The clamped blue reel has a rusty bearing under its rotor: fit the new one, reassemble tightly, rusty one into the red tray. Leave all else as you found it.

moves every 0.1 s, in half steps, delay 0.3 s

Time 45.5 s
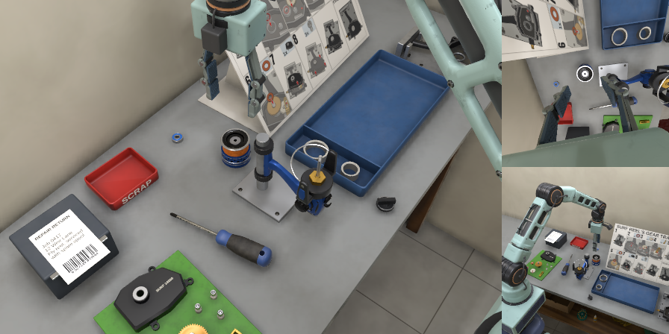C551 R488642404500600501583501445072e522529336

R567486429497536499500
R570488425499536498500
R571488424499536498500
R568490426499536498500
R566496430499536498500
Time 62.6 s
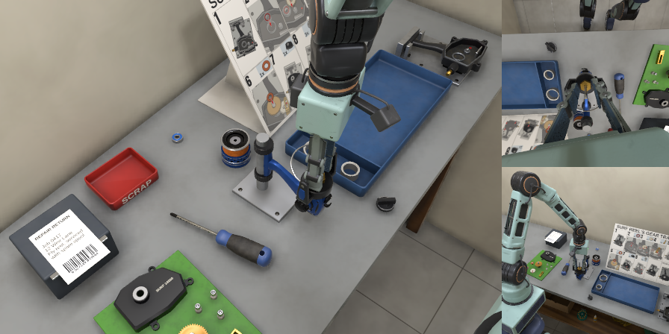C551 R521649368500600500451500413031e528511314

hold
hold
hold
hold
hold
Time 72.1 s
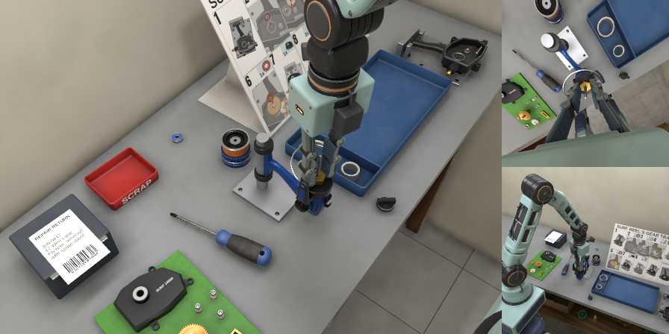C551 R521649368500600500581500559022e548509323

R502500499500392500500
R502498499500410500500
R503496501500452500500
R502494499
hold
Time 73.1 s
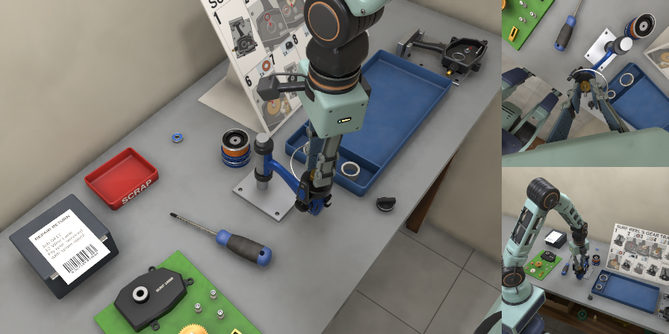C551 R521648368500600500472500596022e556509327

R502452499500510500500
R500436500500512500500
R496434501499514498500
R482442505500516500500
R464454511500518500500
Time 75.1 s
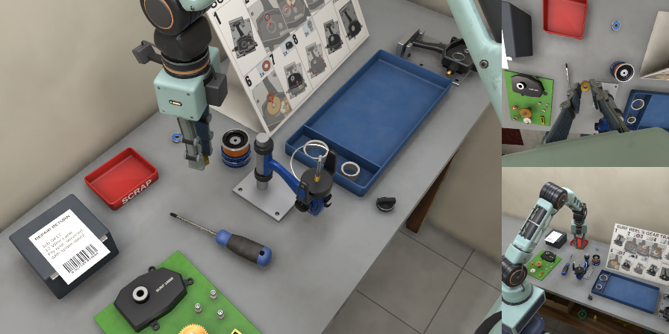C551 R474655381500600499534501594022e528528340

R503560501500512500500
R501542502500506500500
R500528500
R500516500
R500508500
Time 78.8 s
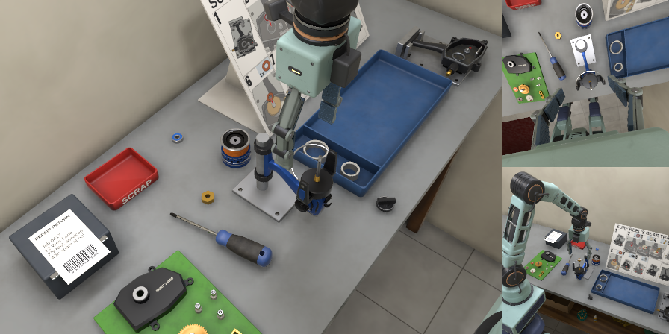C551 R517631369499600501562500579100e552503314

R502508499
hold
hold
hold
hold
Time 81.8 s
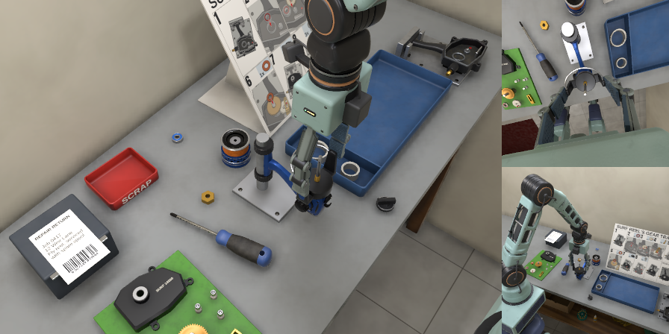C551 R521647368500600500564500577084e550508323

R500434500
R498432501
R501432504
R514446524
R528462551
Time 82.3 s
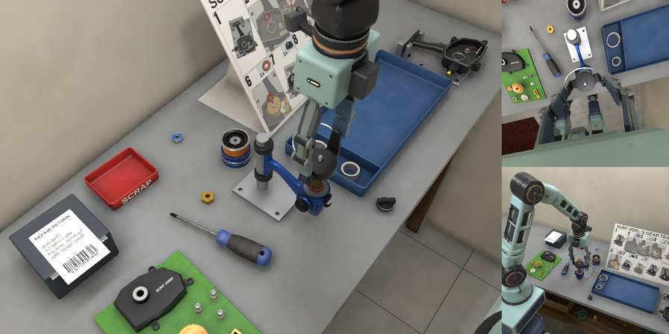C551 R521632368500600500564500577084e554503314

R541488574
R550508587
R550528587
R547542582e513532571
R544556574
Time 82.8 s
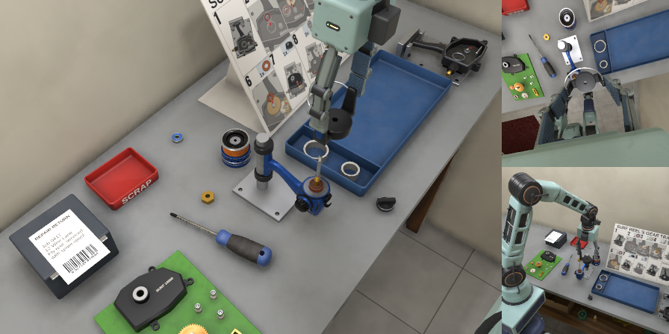C551 R528622380500600499564501577084e556502312

R542566571
R538568569
R539570570
R541570569
R538572566
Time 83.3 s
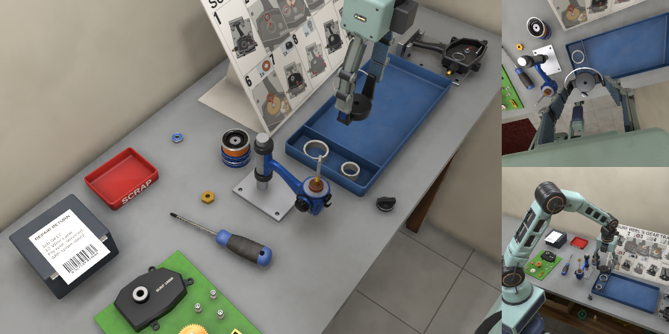C551 R541636401500600499564501577084e559512332

R530582550
R517590532
R507582514
R502564503
R499544498
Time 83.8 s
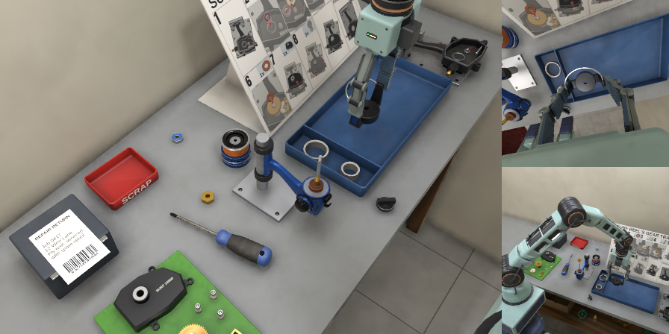C551 R550657417500600499564501577084e562528351

R499530498
R500516500
R500508500
hold
hold
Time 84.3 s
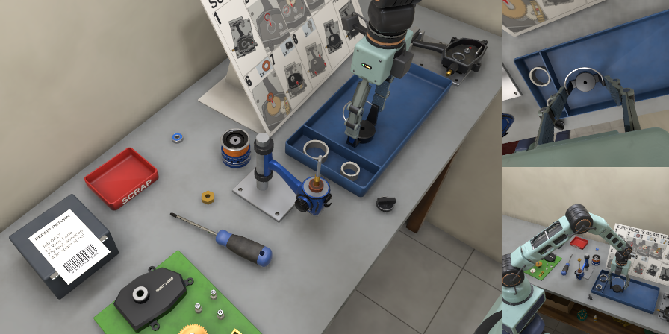C551 R551671418500600500564500577084e562538358

R500500500
hold
hold
hold
R500500500500500500516
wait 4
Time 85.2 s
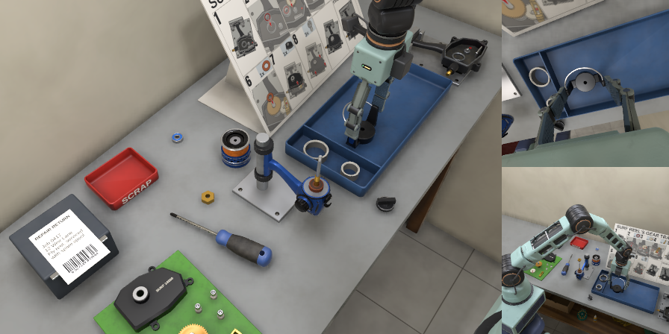C551 R551671418500600500564500577085e562538358

hold
R500492500
R498468497
R492442488500500500460
R485422474500500500460
R476418458500500500460
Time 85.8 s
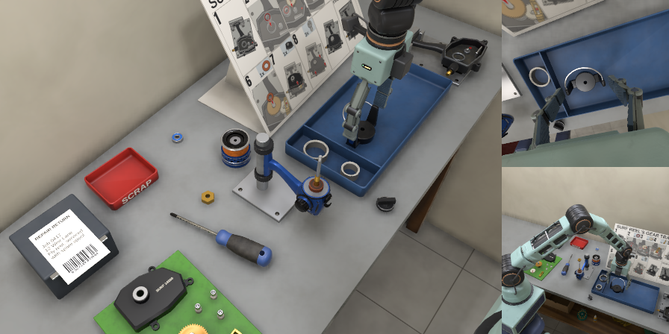C551 R551670418500600500564500577100e562538358

R467422442500500500460
R460430432500500500460
R459436431
R458438429
R458438429
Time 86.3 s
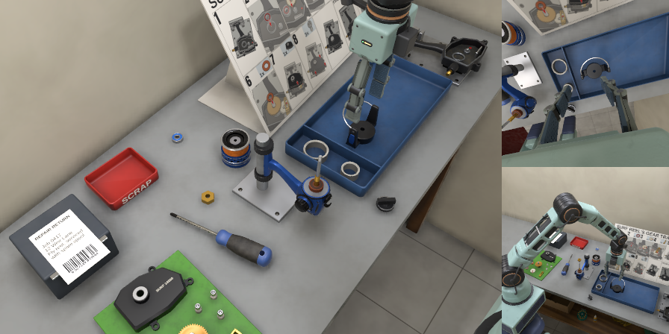C551 R546651409500600501564500577062e560522345

R456444426
R454456420
R452470417497500499500
R450486413
R454506423
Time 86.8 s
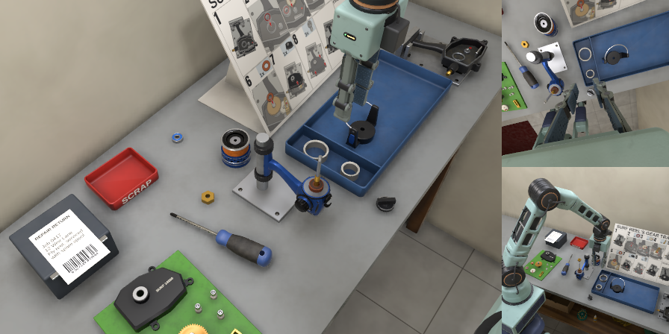C551 R534634390500600501564499577036e557508325

R467532445
R482552471
R495564489
R499566498
R500566500
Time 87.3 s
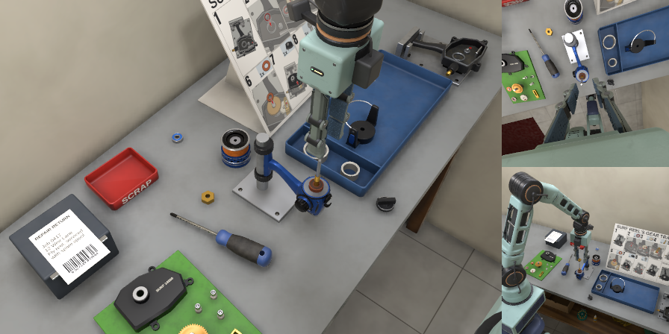C551 R522633369500600501564499577036e554503314

R500560500
R502546499
R503530501
R501516502
R498506501
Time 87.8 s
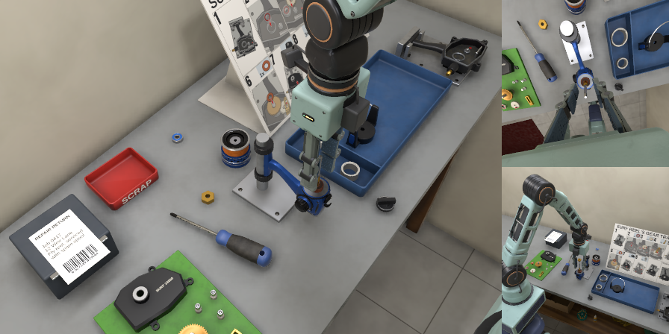C551 R521650368500600500564500577036e548509325

R500502500
hold
hold
R500500500500500500464
hold
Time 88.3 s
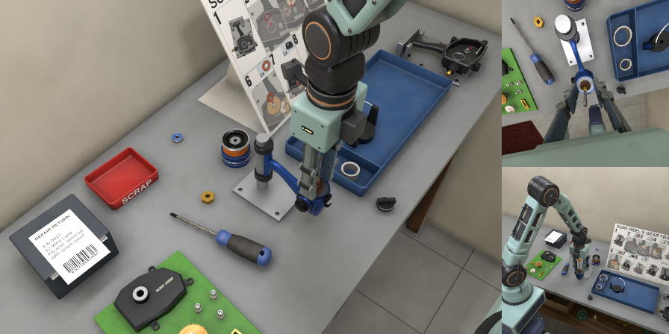C551 R521655368500600500564500577036e547511328

hold
hold
hold
hold
hold
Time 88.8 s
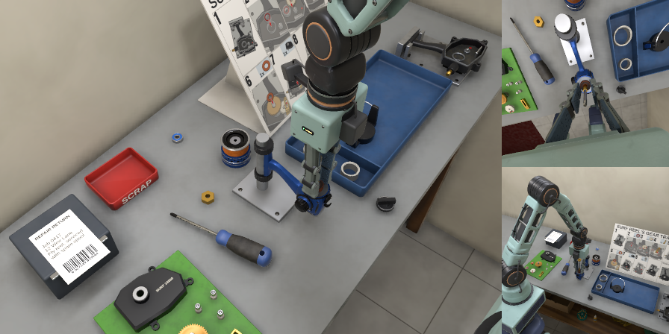C551 R521655368500600500564500577023e547511328

hold
R500490500
R500484500
R500482500
hold
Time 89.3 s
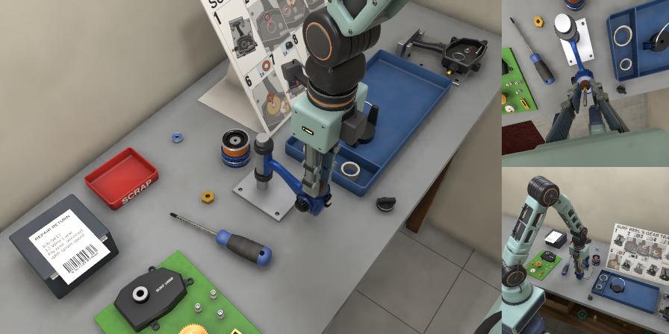C551 R521655368500600500564500577022e547511328

hold
hold
R501488502
R501492502500506500500
R501492502500546500500
R501490502500588500500
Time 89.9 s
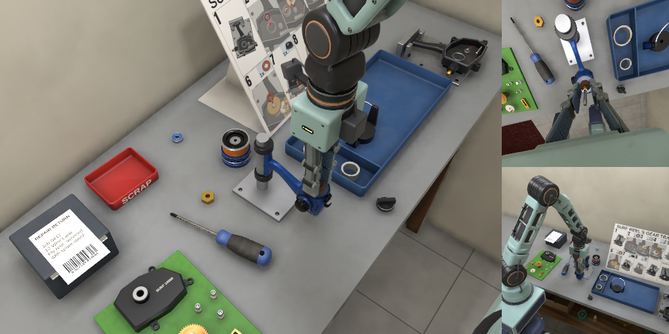C551 R521655368500600500564500577022e547511328

R500490500502608499500
R501490502502612499500
R501488502503612501500
R501488502503612501500
R501488502500612500500
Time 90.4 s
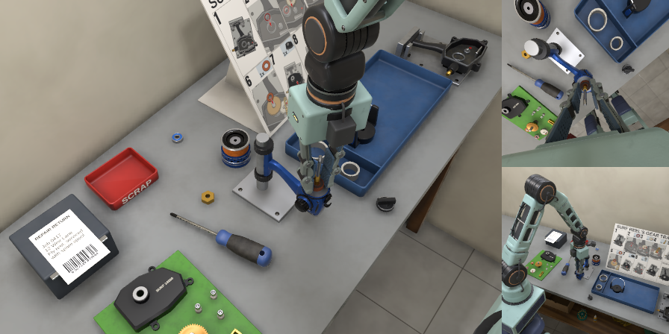C551 R521654368500600499597500524022e543511326

R501486502500614500500e481496479
R503486501502612499500
R504486502502610499500
R504486502502612499500
R504486502502598499500
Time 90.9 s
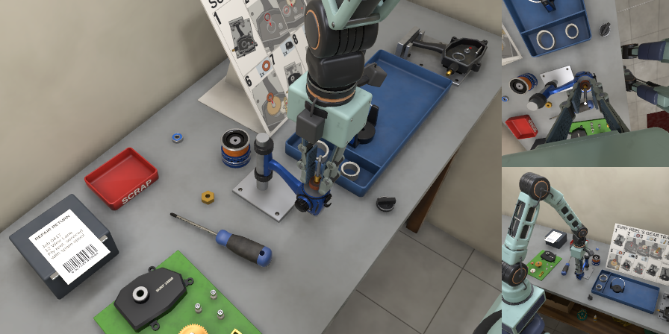C551 R521653368500600499569499428022e536511321

R503486501503520501500
R503486501502438499500
R503486501500396500500
R503486501500388500500
R503486501500386500500
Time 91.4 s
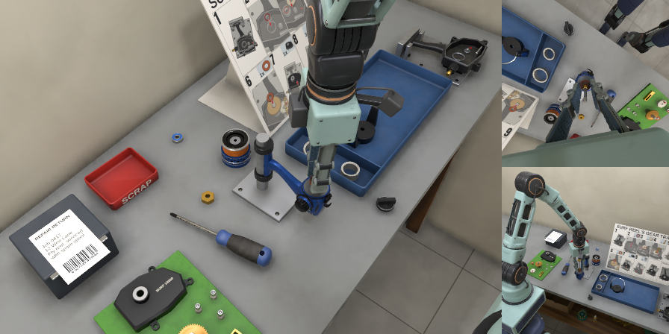C551 R521652368500600500519500402022e530511317

R503486501500386500500
R503486501500388500500
R503486501500388500500
R501486502500388500500
R501486502500388500500
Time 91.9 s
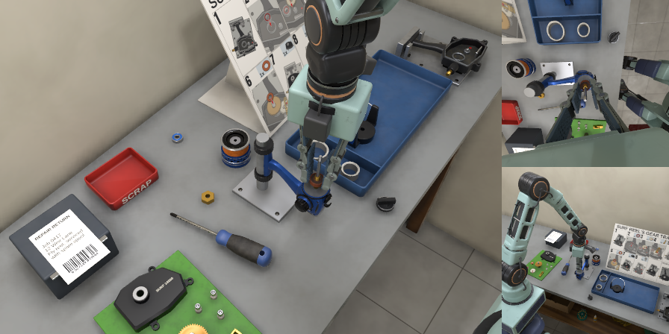C551 R521651368500600500594500465022e538510320

R501486502501386502500
R501484502501388502500
R501484502503388501500
R500484500502388499500
R500486500500386500500
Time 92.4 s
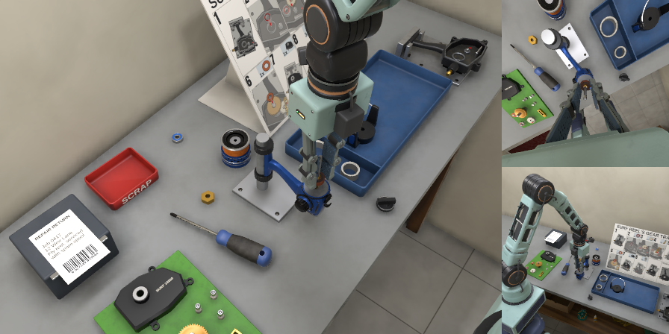C551 R521650368500600499577501563022e546509324

R500486500500386500500
R500486500501388502500
R499486498501388502500
R499486498500390500500
R499486498500404500500
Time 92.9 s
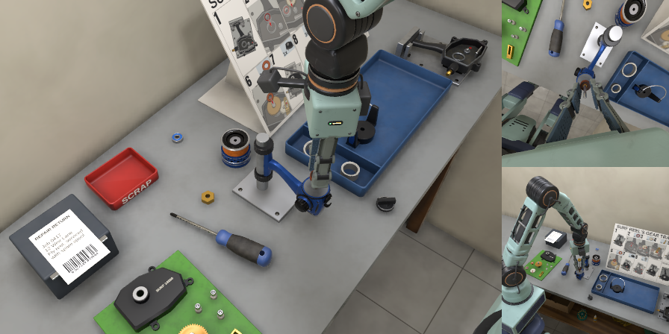C551 R521649368500600500484500599022e553509326

R499486498500480500500
R502486499501564502500
R502486499500604500500
R499490498500610500500
R499496498498610501500
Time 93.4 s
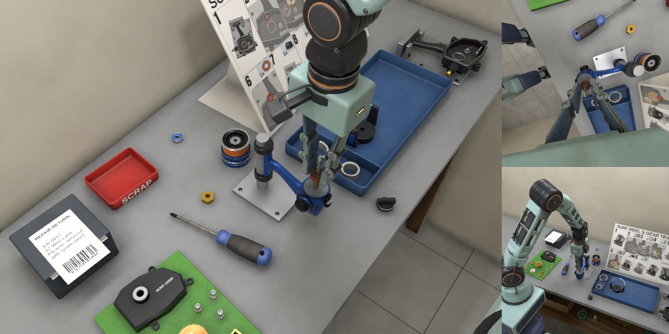C551 R521648368500600500433500574022e559510328

R502498499498612501500
R502496499499610498500
R502496499499610498500
R500496500500610500500
R502496499500610500500e485498489
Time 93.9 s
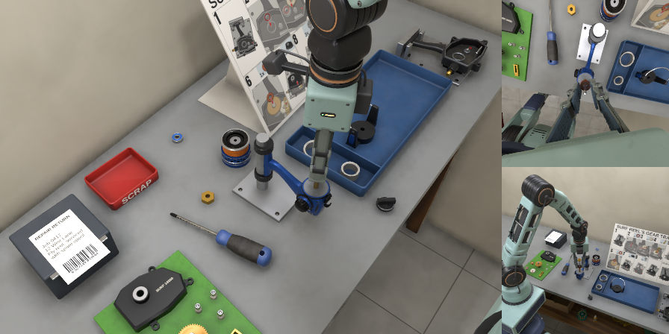C551 R521646368500600500529500596022e553507323

R502496499500610500500
R500496500500612500500
R500496500500610500500
R500496500500610500500
R500496500500610500500
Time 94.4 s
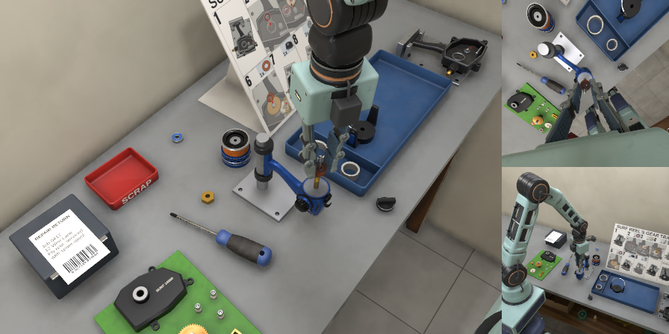C551 R521645368500600500597500523022e547507319

R500496500500612500500
R500496500500610500500
R500494500500612500500
R500494500500610500500
R500496500500594500500
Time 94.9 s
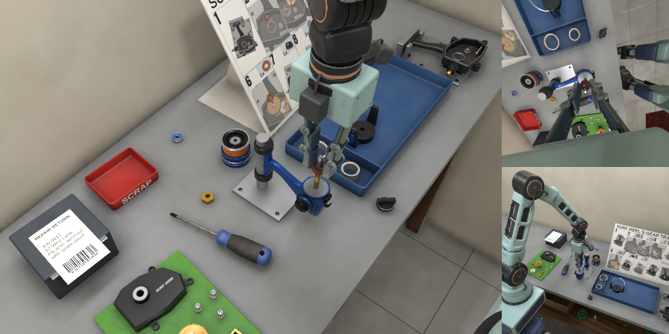C551 R521644368500600500569500428022e541506315

R500498500500518500500
R500496500500436500500
R503496501500396500500
R500496500500390500500
R500496500500390500500
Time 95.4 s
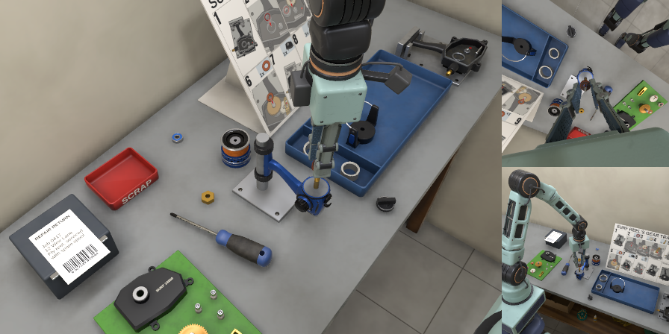C551 R521643368500600500520500402022e537507312

R500494500500390500500
R500496500500390500500
R500496500500388500500
R500496500500388500500
R500496500500390500500
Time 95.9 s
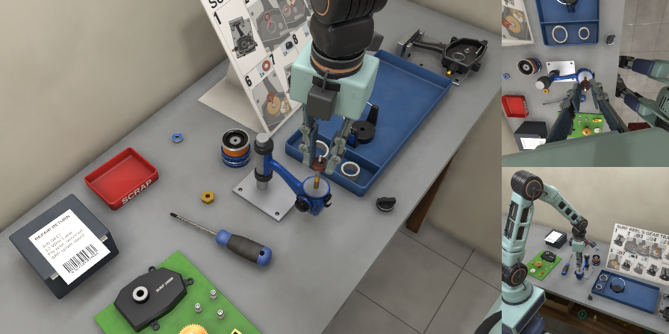C551 R521641368500600500594500465022e543505314

R500496500500388500500
R500496500500390500500
R500496500500390500500
R500496500500388500500
R500496500500388500500
